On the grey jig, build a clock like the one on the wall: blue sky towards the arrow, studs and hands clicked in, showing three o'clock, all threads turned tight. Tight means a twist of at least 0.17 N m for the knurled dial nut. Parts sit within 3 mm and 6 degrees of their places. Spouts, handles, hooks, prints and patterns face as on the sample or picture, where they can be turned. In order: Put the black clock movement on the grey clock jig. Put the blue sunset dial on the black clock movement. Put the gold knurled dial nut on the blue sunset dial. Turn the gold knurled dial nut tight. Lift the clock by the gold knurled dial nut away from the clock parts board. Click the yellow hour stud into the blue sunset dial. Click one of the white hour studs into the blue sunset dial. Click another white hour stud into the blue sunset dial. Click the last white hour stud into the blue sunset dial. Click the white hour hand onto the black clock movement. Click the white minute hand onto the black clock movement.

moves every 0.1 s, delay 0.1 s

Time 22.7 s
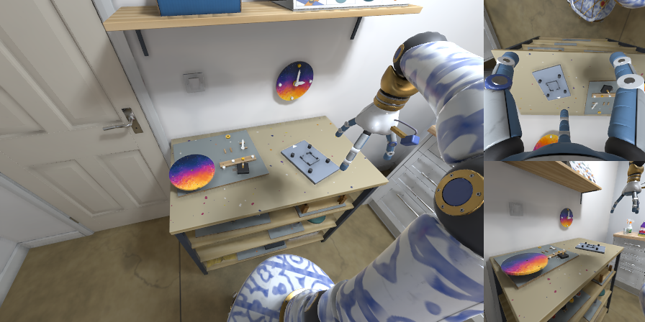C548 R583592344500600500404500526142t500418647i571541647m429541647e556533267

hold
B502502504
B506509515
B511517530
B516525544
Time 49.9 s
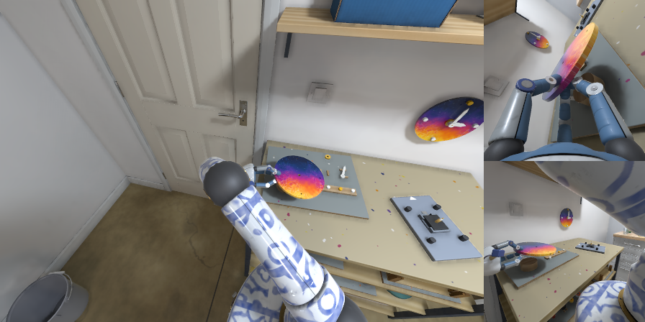C548 R540641358600506503494600500003t500487646i503506645m493506644e495574306

R551497482500499500500
R551497482
R551497483500499500500
R551497483
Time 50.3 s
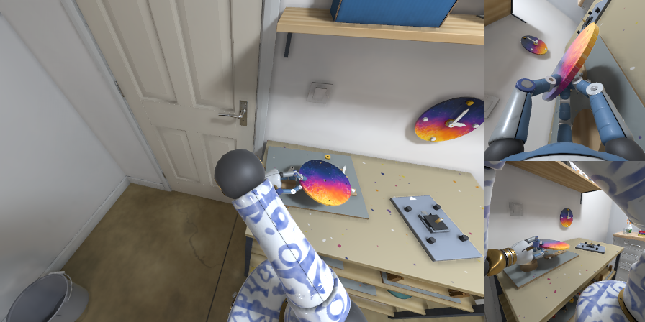C548 R563640350600506505494600500003t500487646i503506645m493506644e502566305

R551497482500499500500
R552497482500499499500
R552497482500499499500
R551497482500498500500
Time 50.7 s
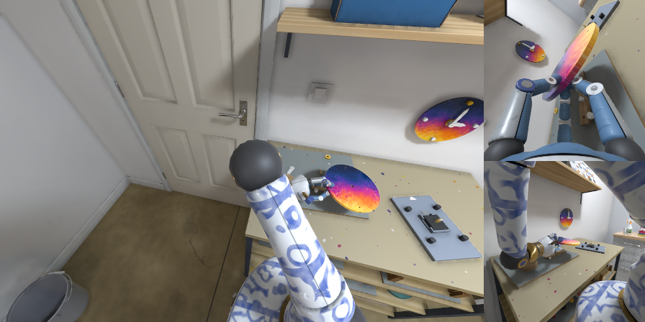C548 R586638342600506507494600500003t500487646i503506645m493506644e510562306

R551497482
R551497482500499500500
R551497483500499499500
R551497482501498499500
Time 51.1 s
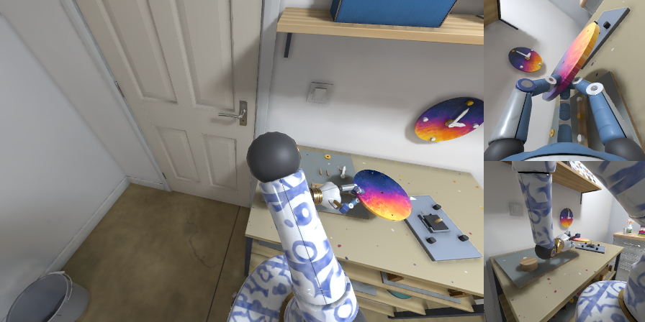C548 R608637335599507509493600499003t500487646i503506645m493506644e518561309

R551497482
R551497482500499500500
R551497483500498500500
R551497483e532509514
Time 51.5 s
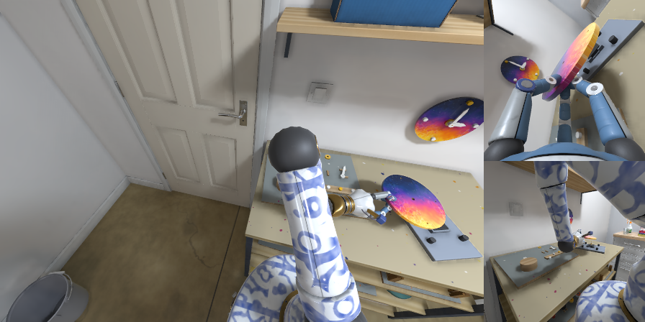C548 R631636327599507511493600500003t500487646i502506645m493506644e531562315

R551498482
R545497485500499499500
R538497487500498499500
R527498491
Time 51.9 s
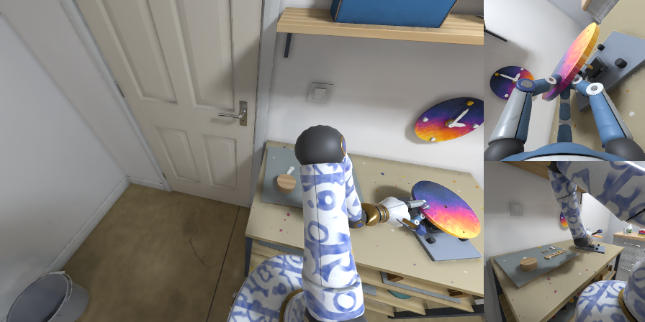C548 R652636320599506513494600500003t500487646i502506645m493505644e545565318

R517499495500499500500
R508499498
hold
hold
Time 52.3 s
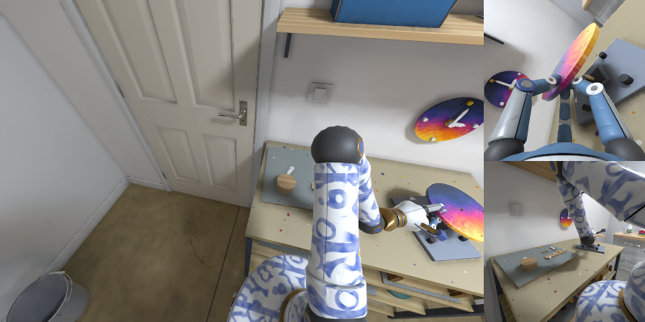C548 R658635318599507514493600499003t500487646i502506645m493505644e550565318

R500499500500500499500
hold
hold
R500508500499500497500
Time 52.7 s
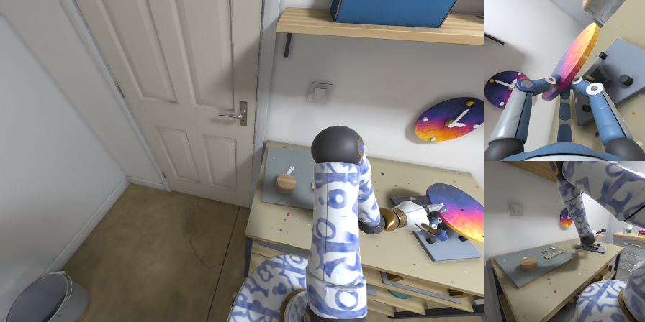C548 R658635318599507514493600499003t500487646i502506645m493505644e550566318

R500517501497499496500
R500526502495499495500
R500531501495500494500e503545523
R500529501497500496500e502540518
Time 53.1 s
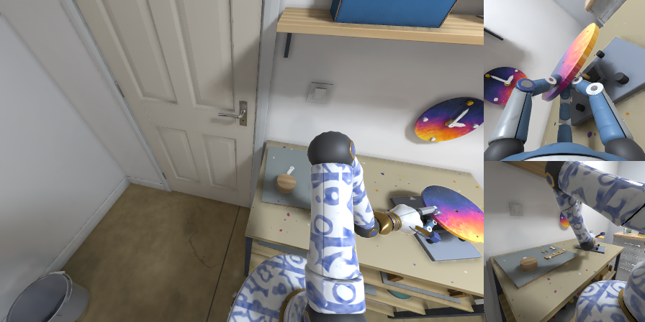C548 R658644318599501515499600494003t500487646i502506645m493505644e551581327

R500523500498500498500
R500517499
R500512500
R500507500
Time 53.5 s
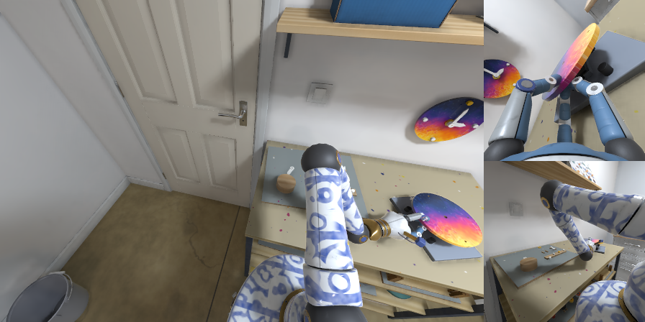C548 R658654318599499515502600491003t500487646i502506645m493505644e553590330

R500503500
R500502500
R500502500
R500502500
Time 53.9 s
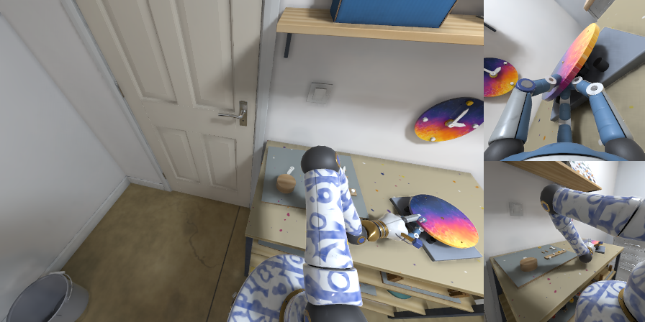C548 R658656318599500515502600491003t500487646i502506645m493505644e553591331

R500503500
R500504500500500500500
R500504500500500501500
R500504500
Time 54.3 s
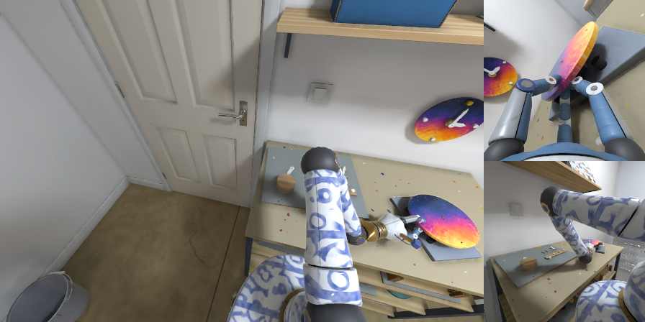C548 R658657318599500515502600491003t500487645i502506645m493505644e553592331

R500503500
hold
hold
R500498500500499501500
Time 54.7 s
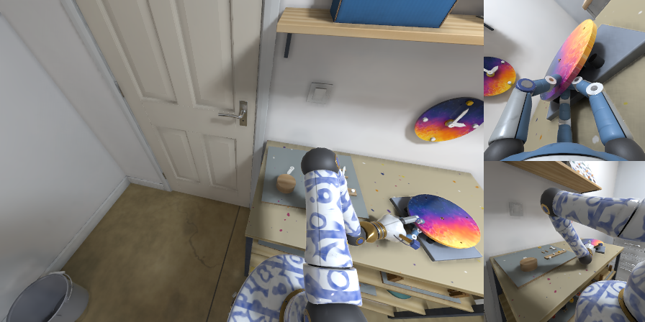C548 R658658318599500515501600491003t500487645i502506645m493505644e554593331

R501496500
R501497501
R500499501
R499499501
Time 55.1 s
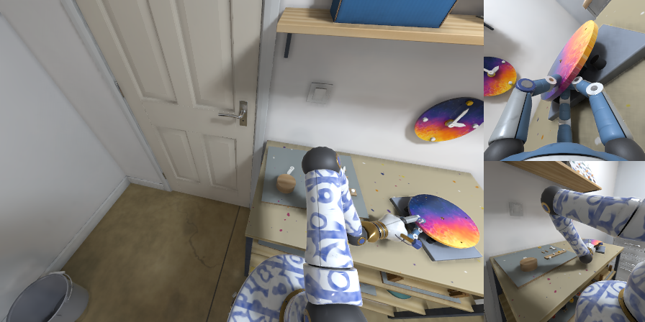C548 R658657319599501516501600491002t500487645i502506645m493505644e554592331

R498499501
R498500500
R499500499
R499500498
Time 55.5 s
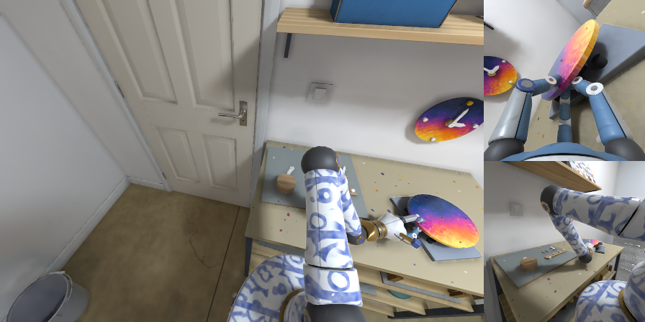C548 R658657319599501516501600491002t500487645i502506645m493505644e553591331

R500500498
hold
R501500499
R502500499
